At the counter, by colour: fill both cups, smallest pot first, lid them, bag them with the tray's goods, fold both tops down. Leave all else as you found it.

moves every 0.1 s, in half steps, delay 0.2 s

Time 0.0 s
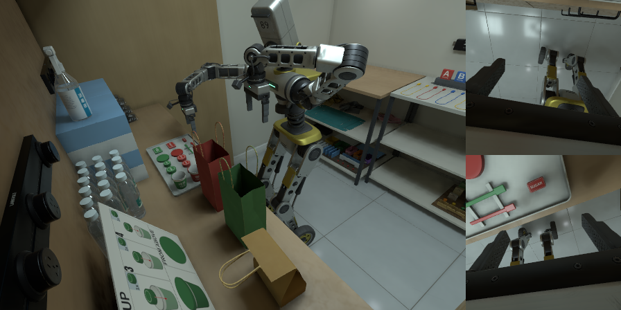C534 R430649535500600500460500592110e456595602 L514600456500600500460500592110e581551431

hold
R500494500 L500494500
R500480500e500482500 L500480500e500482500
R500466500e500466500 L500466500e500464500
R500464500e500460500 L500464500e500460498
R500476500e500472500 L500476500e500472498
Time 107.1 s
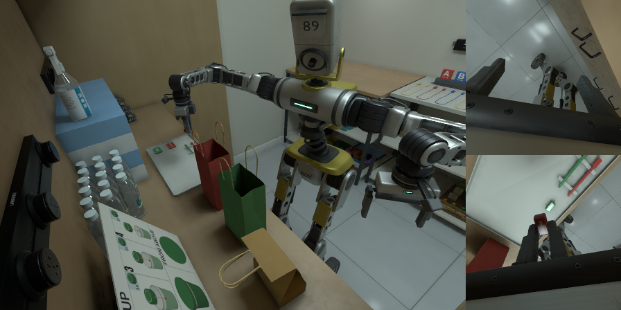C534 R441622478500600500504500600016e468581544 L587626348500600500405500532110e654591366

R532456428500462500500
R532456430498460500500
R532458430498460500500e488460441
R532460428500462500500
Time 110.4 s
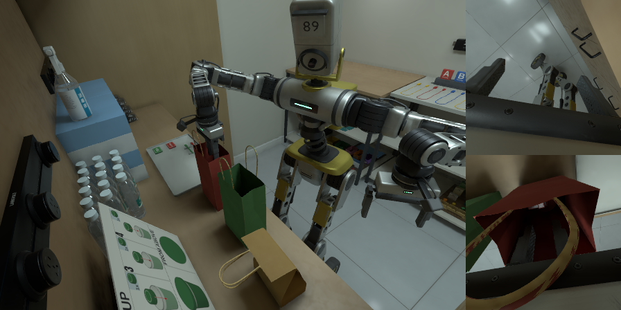C534 R472617419500600500448500586027e463563491 L587626348500600500405500532110e654592366

R488436522
R469460552
R452486579
R444502594
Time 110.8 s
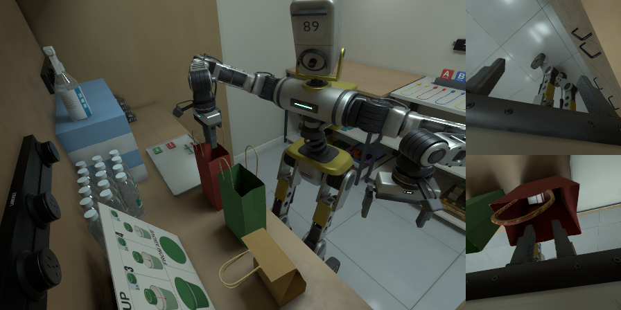C534 R470604422500600500448500586027e464560496 L587626348500600500405500532110e654592366

R445510596502500500503e495520590
R452524593
R459540588500500500504
R468560584
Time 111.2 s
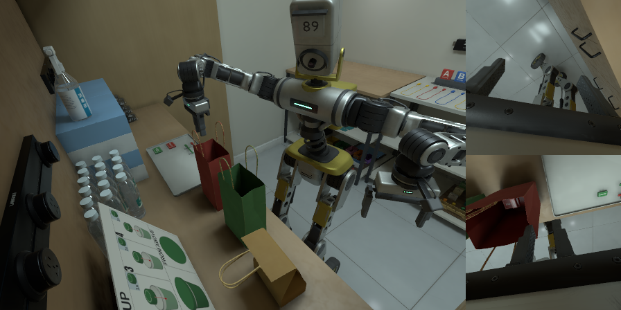C534 R457605444500600500449500586030e462565515 L587626348500600500405500532110e654592366

R477572577502498500504
R484580572
R484582570500500500504
R484582570500500500500
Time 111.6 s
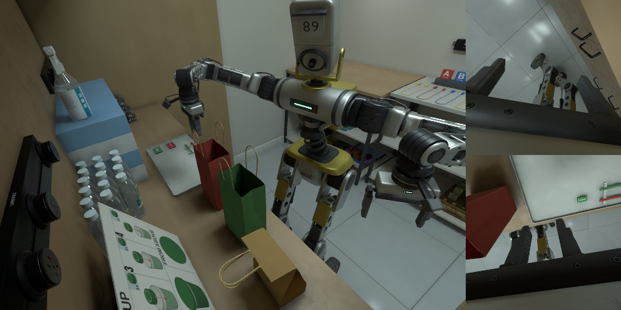C534 R452617459500600500448500585038e463575532 L587626348500600500405500532110e654592366

R484582570
R484582570
R484580568
R488568557
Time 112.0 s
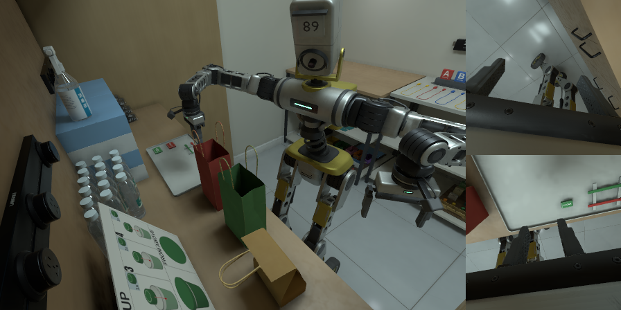C534 R449635474500600500448500585042e469586545 L587626348500600500405500532110e654592366

R491550543
R494526523
hold
R500502500
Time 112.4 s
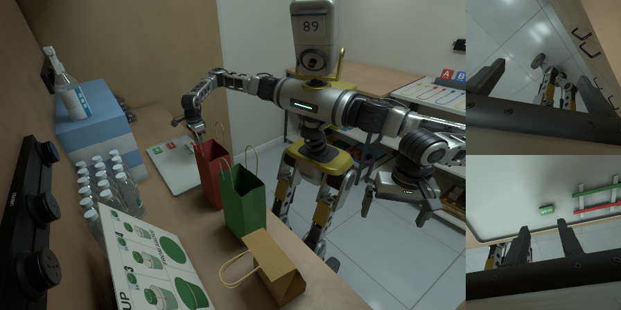C534 R446648486500600501448500585042e474590552 L587626348500600500405500532110e654592366

hold
R500504500500498500500
R500520500
R502542498498500500500
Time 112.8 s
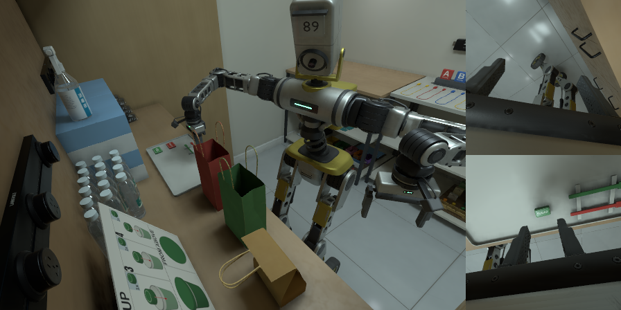C534 R446649486500600501448499585042e474590552 L587626348500600500405500532110e654592366

R502554500
R500554500
R500550500
R500542500
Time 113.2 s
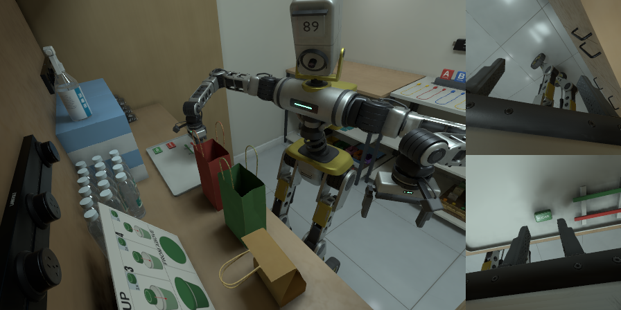C534 R446659486500600500447500585042e473591552 L587626348500600500405500532110e654592366

R500524500
R500508500
hold
R500500500500500500483
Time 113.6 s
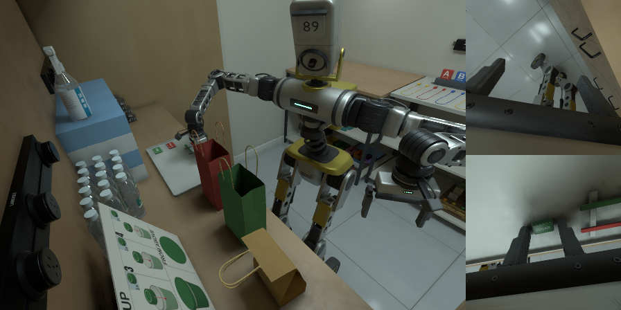C534 R446665486500600500447500585042e472592551 L587626348500600500405500532110e654592366

hold
hold
hold
hold
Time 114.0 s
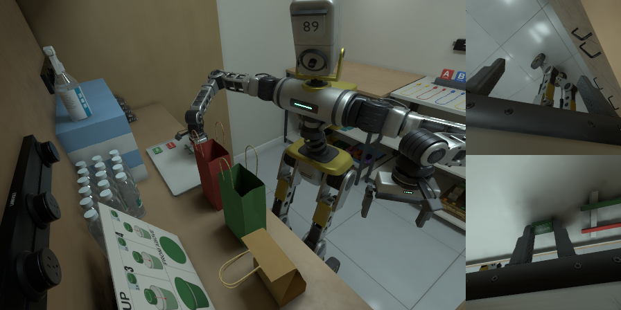C534 R446665486500600500447500585029e472592551 L587626348500600500405500532110e654592366

R500500500500500500495
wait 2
R500468498
R501434494
R505414481e498482498
R510408465e487476482
R511408449500498500500e476470463
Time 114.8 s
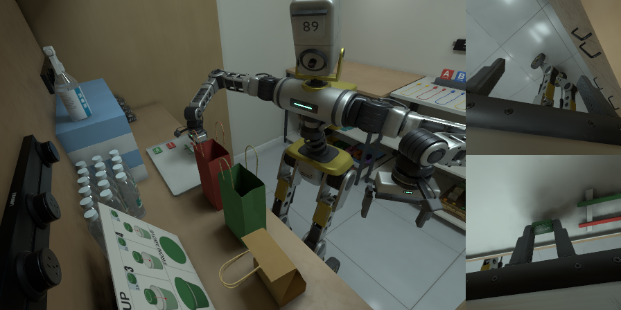C534 R446656485500600499447500585029e473590551 L587626348500600500405500532110e655591366

R512414439e471468457
R515416436e470460448
R515418436e472454440
R515416436500498500500
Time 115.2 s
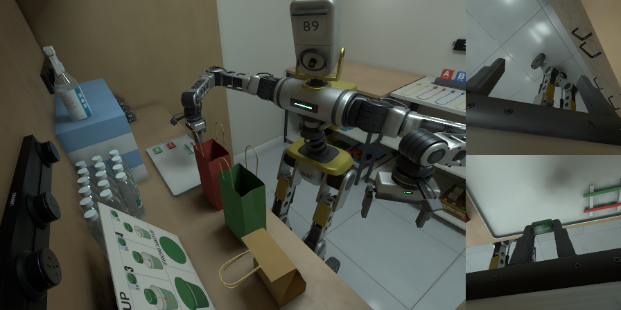C534 R449637474500600499446500584029e467583543 L587626348500600500405500532110e654592366

R515416434
R515418434500498500500
R518420432
R523430427
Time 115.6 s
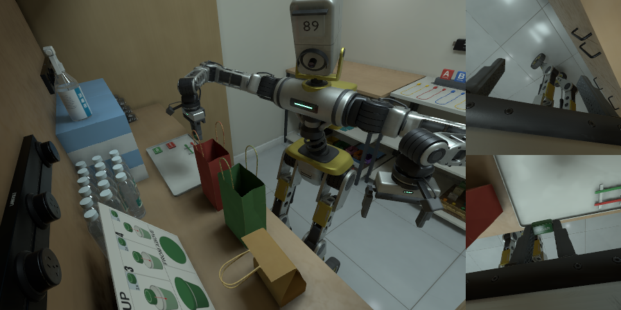C534 R452619460500600500446500584029e463573529 L587626348500600500405500532110e654592366

R532442420e498452418
R541464414e502456417
R548480409e504466416
R552494407e507476412
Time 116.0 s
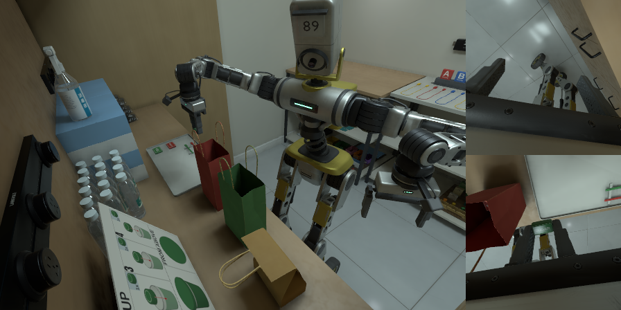C534 R458605444500600500445500584029e462563512 L587626348500600500405500532110e654592366

R554500408e511480411
R556500408e517484412
R556500408e523486411
R554500408
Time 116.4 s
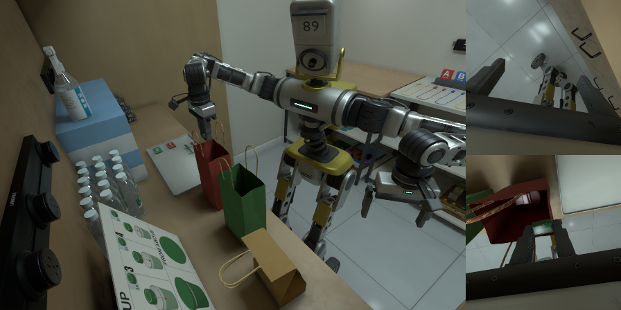C534 R470603424500600500445500584029e464558493 L587626348500600500405500532110e654592366

R552500407
R552500407
R554500408
R556500408
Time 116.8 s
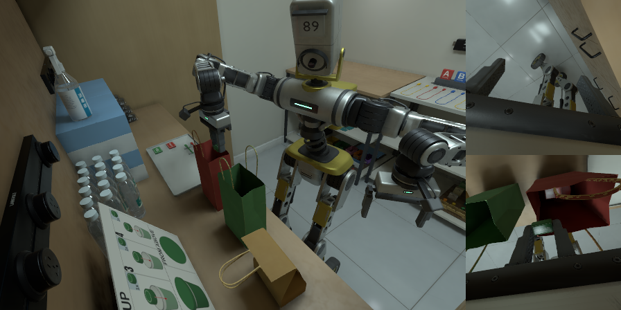C534 R481603404500600500445500584029e472557473 L587626348500600500405500532110e654592366

R555500412
R547500425
R536500441
R520500467
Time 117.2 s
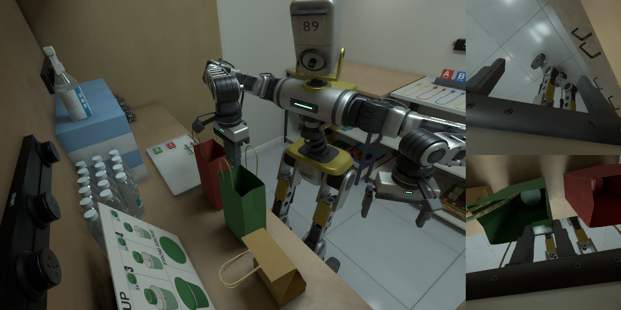C534 R493603385500600500445500584029e485560454 L587626348500600500405500532110e654592366

hold
hold
hold
R496518499
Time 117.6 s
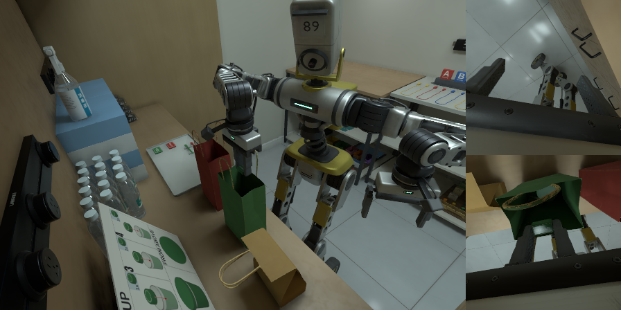C534 R497603379500600500445500584029e489560450 L587626348500600500405500532110e654592366

R494536497e492510501
R494546499500498498500e488514502
R496546499
R498544500500500500500
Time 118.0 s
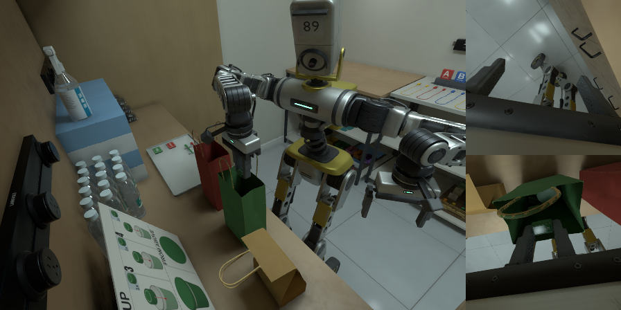C534 R496608379500600500445500584029e487562451 L587626348500600500405500532110e654592366

R500538500502500500511
R500522500500500500500
R500510500
hold
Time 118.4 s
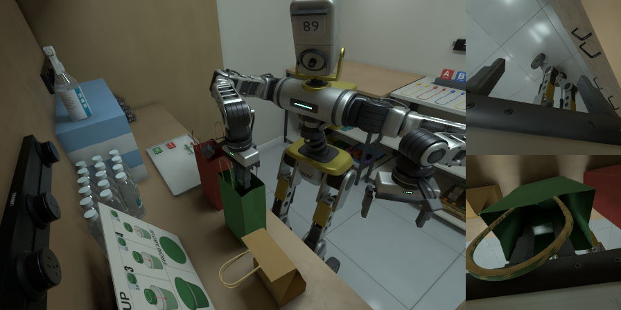C534 R496617379500600500445500583040e485566450 L587626348500600500405500532110e654592366

hold
hold
R500470500
R500442502
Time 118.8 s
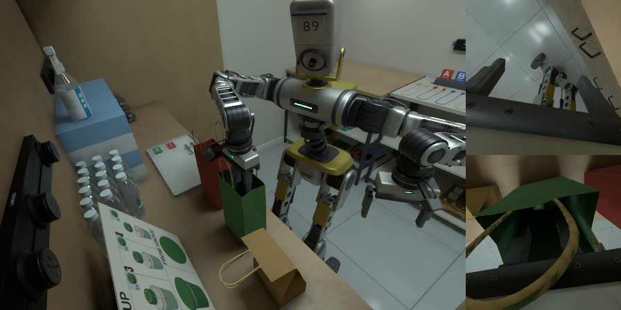C534 R496618379500600500445500583040e485566451 L587626348500600500405500532110e654592366

R496430510
R488436522
R467462551
R450488579
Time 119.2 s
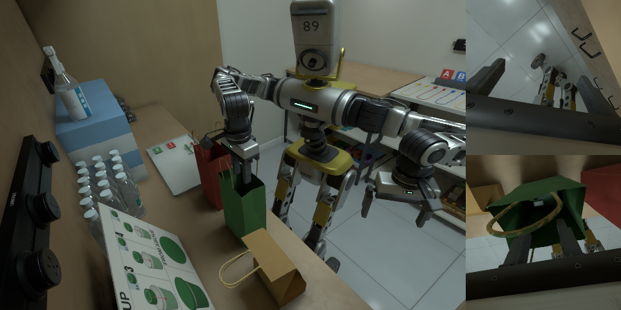C534 R495606380500600500445500583040e487560452 L587626348500600500405500532110e654592366

R442502594e434486592
R443502596
R447500597
R447500597
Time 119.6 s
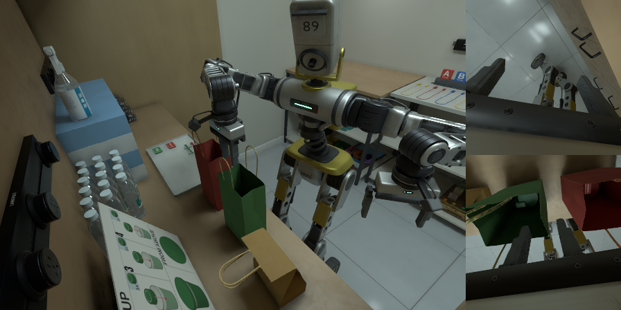C534 R485603397500600499445501583040e473557471 L587626348500600500405500532110e654592366

R445500596
R443500596e472506595
R444500594
R446500594
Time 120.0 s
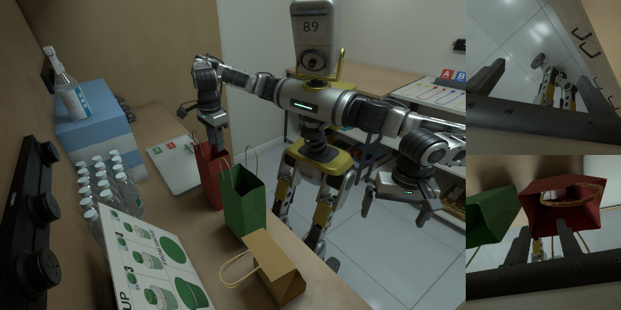C534 R473603417500600499445501583040e465559491 L587626348500600500405500532110e654592366

R444502594
R444504592502502500500
R447510586502508500500e501518579
R450516579500514500503
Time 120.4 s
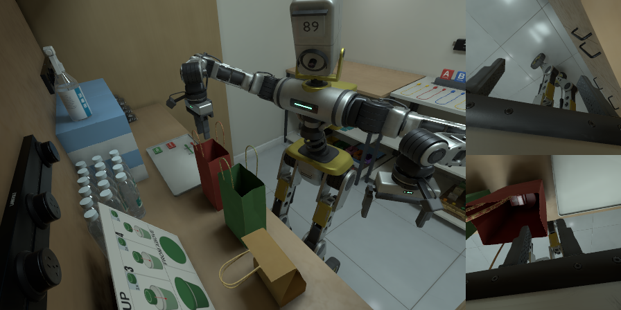C534 R461604438500600499445501583040e462564511 L587626348500600500405500532110e654592366

R454524571500526500500
R454530565502534500500
R455534559502538500500
R456536557502540500500
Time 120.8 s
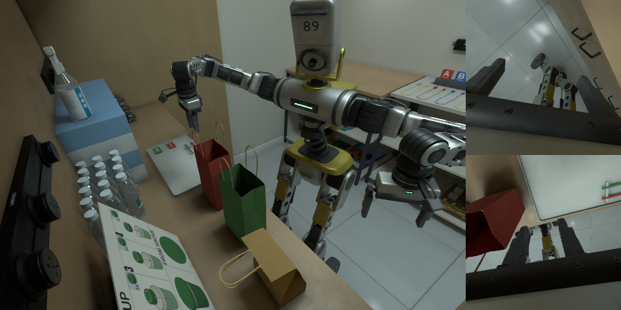C534 R450608454500600499457501590043e463569525 L587626348500600500405500532110e654592366

R455538559500540500500
R455538559500538500504
R457538560500538500500
R458538558502538500500
